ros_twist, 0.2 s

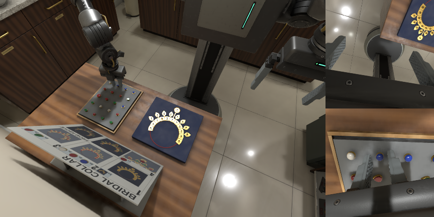R 412 -406 36, 0 0 -100, -19 98 0, 27. L 500 180 382, 0 0 -100, 0 -100 0, 110. Base. Camera 826 -6 679, -49 -17 -85, -37 93 3

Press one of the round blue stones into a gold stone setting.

right_twist: {linear: {x: -0.002, y: -0.001, z: -0.010}, angular: {x: 0.00, y: 0.00, z: 0.00}}
right_gripper: {position: 0.027}
left_twist: {linear: {x: 0.000, y: 0.000, z: 0.000}, angular: {x: 0.00, y: 0.00, z: 0.00}}
left_gripper: {position: 0.110}
cmd_vel: {linear: {x: 0.000, y: 0.000}, angular: {z: 0.00}}
